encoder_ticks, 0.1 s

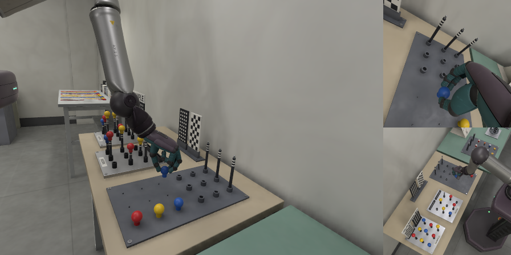R joints -18 62 -21 112 -9 -28 33, 533 -14 907, 1 0 -100, 98 -19 0, 20, tips 15 30 124, 24 65 125, 6 65 125, -10 42 56, -21 41 51. Torso joints 864. Base. Camera 369 -553 1208, 40 87 -27, 91 -40 8
1847,2753,1811,3322,1948,1730,2425,20,15,30,124,24,65,125,6,65,125,-10,42,56,-21,41,51,864,0,0,2048

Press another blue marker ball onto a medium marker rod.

1721,2687,1789,3354,2041,1801,2419,5,17,53,116,22,53,121,6,54,120,-11,44,55,-21,41,52,864,0,0,2048
